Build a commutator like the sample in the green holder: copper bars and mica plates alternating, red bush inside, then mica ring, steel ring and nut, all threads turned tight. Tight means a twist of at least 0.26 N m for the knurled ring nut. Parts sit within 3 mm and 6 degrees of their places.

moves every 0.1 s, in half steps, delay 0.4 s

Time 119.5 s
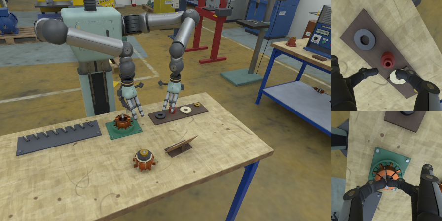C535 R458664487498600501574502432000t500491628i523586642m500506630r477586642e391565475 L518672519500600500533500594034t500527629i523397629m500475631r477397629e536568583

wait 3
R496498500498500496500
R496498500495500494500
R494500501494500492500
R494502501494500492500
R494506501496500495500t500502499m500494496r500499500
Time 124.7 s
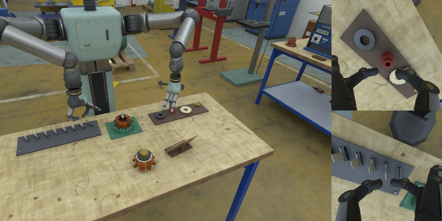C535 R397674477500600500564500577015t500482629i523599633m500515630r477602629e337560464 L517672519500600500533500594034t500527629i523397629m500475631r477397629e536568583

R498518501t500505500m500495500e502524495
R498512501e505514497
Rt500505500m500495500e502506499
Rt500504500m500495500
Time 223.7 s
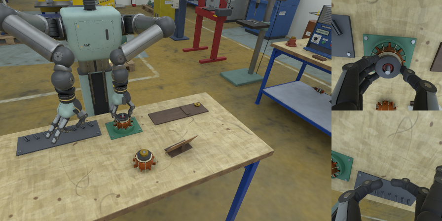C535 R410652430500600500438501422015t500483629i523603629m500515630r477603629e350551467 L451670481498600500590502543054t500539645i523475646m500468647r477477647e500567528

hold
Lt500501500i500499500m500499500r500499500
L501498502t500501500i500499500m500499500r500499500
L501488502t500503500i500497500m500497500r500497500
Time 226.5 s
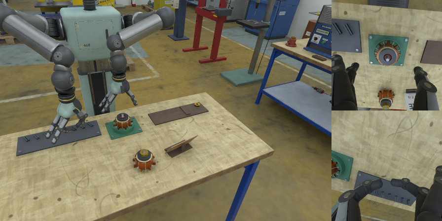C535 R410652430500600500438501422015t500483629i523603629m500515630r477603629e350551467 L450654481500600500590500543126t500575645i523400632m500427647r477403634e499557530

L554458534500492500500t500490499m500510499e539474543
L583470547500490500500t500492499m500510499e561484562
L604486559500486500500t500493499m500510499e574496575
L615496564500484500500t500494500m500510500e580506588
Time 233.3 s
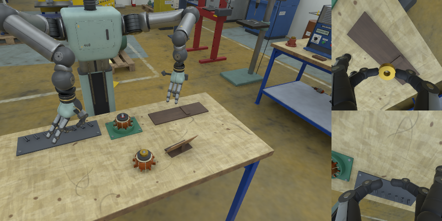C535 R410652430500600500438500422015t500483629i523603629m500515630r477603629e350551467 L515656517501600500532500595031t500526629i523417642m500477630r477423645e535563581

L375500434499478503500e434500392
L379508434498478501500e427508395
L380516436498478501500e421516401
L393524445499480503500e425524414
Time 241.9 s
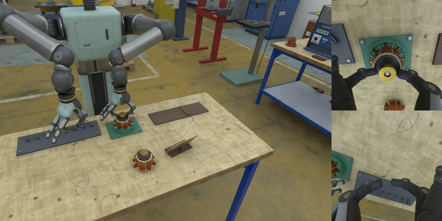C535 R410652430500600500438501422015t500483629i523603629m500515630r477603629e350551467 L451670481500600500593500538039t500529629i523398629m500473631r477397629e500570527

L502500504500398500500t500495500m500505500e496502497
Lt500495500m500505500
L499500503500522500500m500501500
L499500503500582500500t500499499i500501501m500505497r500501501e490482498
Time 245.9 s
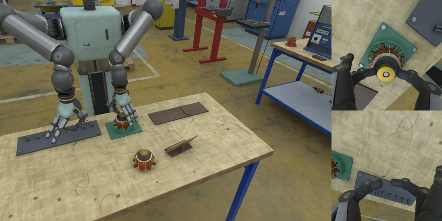C535 R410652430501600500438501422015t500483629i523603629m500515630r477603629e350551467 L451671481500600500409500541040t500529628i523419644m500472631r477421645e488551526

L498498505500380500500i500493495
L500498504500380500500r500496497
L501498502498382501500i500498498e513528500
L501498502498382501500r500496496
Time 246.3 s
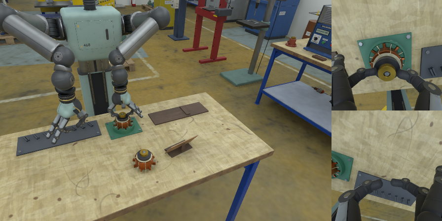C535 R410652430500600500438501422015t500483629i523603629m500515630r477603629e350551467 L451671481500600500410501457040t500530629i523402633m500472631r477403634e495558527

L499498503501382502500i500497497r500497497e506518499
L499498503501380502500
L499500503500382500500
L499500503500382500500e505528497
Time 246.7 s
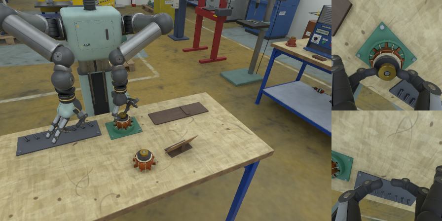C535 R410652430500600500438501422015t500483629i523603629m500515630r477603629e350551467 L451670482501600500477500403040t500530629i523400631m500472631r477400631e498565527

L499498503500380500500e501516497
L498498501500382500500e496502497
L499498503500382500500e500498500
L499498503501382502500e503504501
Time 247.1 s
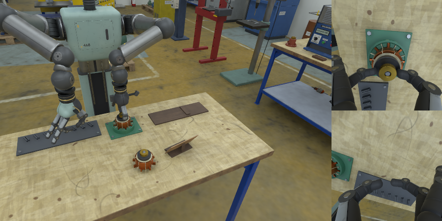C535 R410652430500600500438501422015t500483629i523603629m500515630r477603629e350551467 L451671481500600500562500422040t500530629i523400631m500472631r477398629e500570527

L501498502499384503500e500500500
L501498502500382500500e499502498
L501498502500382500500e494498496
L501500502500382500500
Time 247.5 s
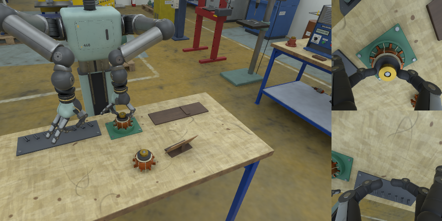C535 R410652430501600500438501422015t500483629i523603629m500515630r477603629e350551467 L450670481500600500600500500040t500530629i523400631m500472631r477398629e500570527

L501498502500382500500e500500500
L501498502499384503500t500497500i500498498m500503500e500500500
L501496502498394501500t500495500m500505500
L500500504500426500500m500505500
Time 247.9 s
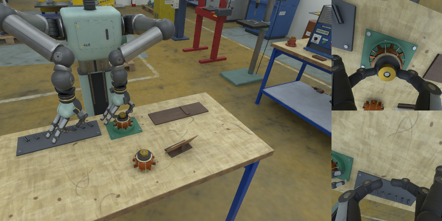C535 R410652430500600500438501422015t500483629i523603629m500515630r477603629e350551467 L451670481501600500563499577040t500530629i523400631m500472631r477398629e500571527

L501500502500500500500t500496500m500504500
L501500502500566500500t500501500m500502499e496482500
L499498503500602500500t500495497i500499499m500512494r500503503
L497498504500614500500t500489494i500502501m500521489r500506505
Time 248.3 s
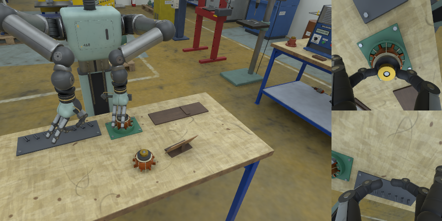C535 R410652430500600500438501422015t500483629i523603629m500515630r477603629e350551467 L451670481501600500495500600033t500526629i523400632m500475631r477398629e501572527

L497498504500620500500t500486493i500505504m500523487e485474496
L498496505499620498500i500506504m500521489r500506505
L500496504499620498500t500488496i500504503m500518492r500506505e484468499
L500496504500618500500t500490496i500503502m500516493r500507505
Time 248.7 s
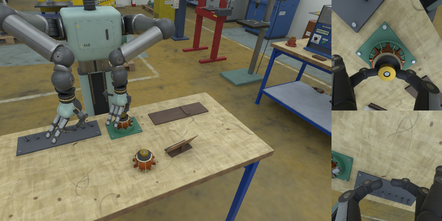C535 R410652430500600500438501422015t500483629i523603629m500515630r477603629e350551467 L451671481500600500556500583030t500525628i523402633m500478630r477400631e499568527

L500496504500618500500t500491497m500514495r500507505
L499498503500618500500t500492497m500512495e479470497
L499498503499620498500t500494497m500510496r500505503
L497498504499620498500t500495498i500498499m500508497r500503502
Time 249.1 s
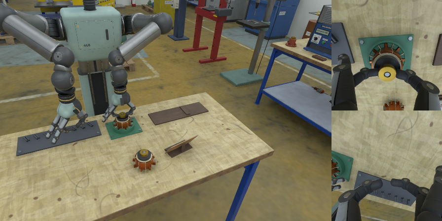C535 R410652430500600500438501422015t500483629i523603629m500515630r477603629e350551467 L451671481501600500600499507029t500525629i523411640m500479630r477407637e496561527

L499498503500618500500m500507497e475470499
L499498503500618500500t500495498r500502501
L499498503499618498500m500506498r500501500
L499498503499620498500
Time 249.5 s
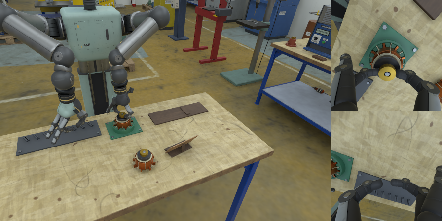C535 R410652430500600500438501422015t500483629i523603629m500515630r477603629e350551467 L451671481501600500568500427030t500526629i523413642m500478630r477413641e492555526

L499498503500618500500r500502501e469472500
L497498504500620500500r500504502
L497498504500616500500
L499498503500614500500e486492498
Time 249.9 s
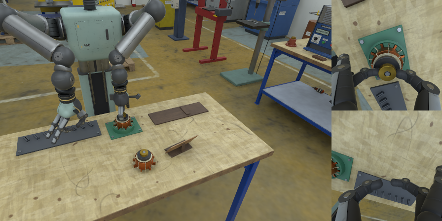C535 R410652430500600500438501422015t500483629i523603629m500515630r477603629e350551467 L451671481501600500486500401031t500526629i523411640m500478631r477415642e486548526

L499498503500614500500m500508497r500503501e501504497
L497498504498614501500e501506497
L497498504498612501500e499504498
L497498504499614498500t500496498m500507497r500502501e505510497
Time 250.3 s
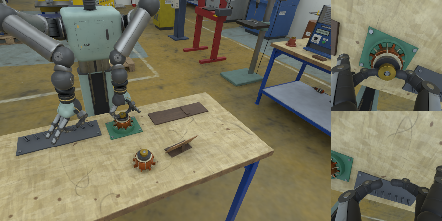C535 R410652430500600500438501422015t500483629i523603629m500515630r477603629e350551467 L451671481501600501415501447031t500526629i523411640m500477631r477418644e480543526

L497498504499606498500t500499499m500503499r500500501e523522498
L499498503500588500500t500501500m500501500r500499500e527528496
L499498503500524500500m500501500e528528498
L499498503500450500500t500501500m500500499e539542497
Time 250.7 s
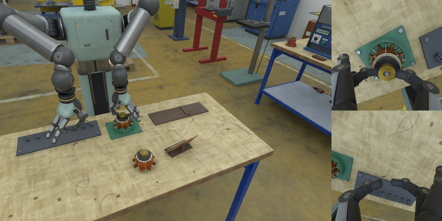C535 R410652430500600500438501422015t500483629i523603629m500515630r477603629e350551467 L451671481501600500405501530031t500525629i523411640m500477631r477421645e481544526

L500498504500404500500t500502500m500499500
L502500504500386500500t500503500m500498499
L502500504498380501500t500503500m500498499
L502498504498380501500
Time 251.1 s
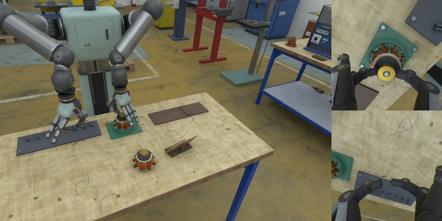C535 R410652430501600500438501422015t500483629i523603629m500515630r477603629e350551467 L451670481501600500412500548034t500526629i523411640m500475631r477420645e488550526

L500498504501382502500i500495497r500493496
L499498503501382502500i500493495r500487493e513530498
L499498503500380500500r500486492
L499498503500382500500i500491492r500489492
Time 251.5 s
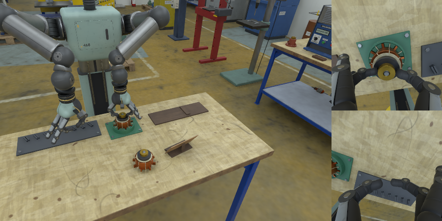C535 R410652430500600500438501422015t500483629i523603629m500515630r477603629e350551467 L451671481500600500407500462038t500529628i523411640m500473631r477420645e495558527

L501500502500382500500r500494495e508522498
L501500502500382500500i500493494r500493494
L499498503500382500500i500493494r500493494e505526497
L499498503500382500500i500493494
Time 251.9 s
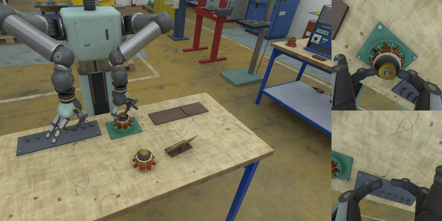C535 R410652430500600500438501422015t500483629i523603629m500515630r477603629e350551467 L451670482500600500471500404040t500529628i523405636m500472630r477406637e498564527

L499498503500380500500i500496496e506524499
L499498503498382501500i500499499e496504497
L501498502500384500500r500499499e496500497
L501498502501382502500e497496499
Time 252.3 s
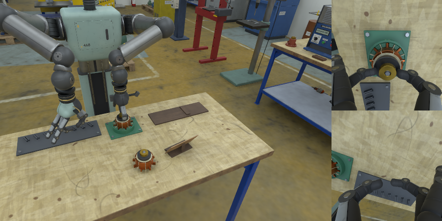C535 R410652430500600500438501422015t500483629i523603629m500515630r477603629e350551467 L451670481501600500557500418040t500530628i523399630m500472630r477399630e500569527

L499500503499382503500
L499498503498380501500e499508498
L501498502501380502500e494498496
L501496502501380502500e497496499
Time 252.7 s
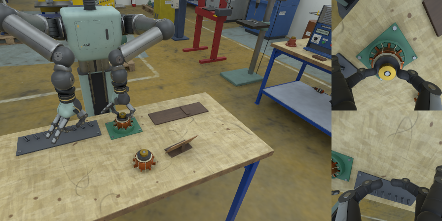C535 R410652430500600500438501422015t500483629i523603629m500515630r477603629e350551467 L451671481500600500600500492040t500530628i523398629m500472630r477398629e500570527

L499498503500382500500e500498500
L501500502500384500500t500498500m500501500e496502497
L501498502500390500500t500495500m500505500
L501498502498404501500
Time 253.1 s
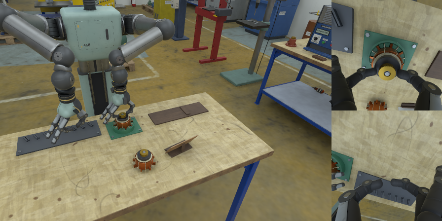C535 R410652430500600500438501422015t500483629i523603629m500515630r477603629e350551467 L451670481500600500568500574040t500530628i523398629m500472630r477398629e500570527

L502500504498442501500t500496500m500505500e505512502
L502500504500478500500t500502500m500501500
Lt500496498i500502502m500509496r500502502
Lt500490495i500505504m500519490r500504504
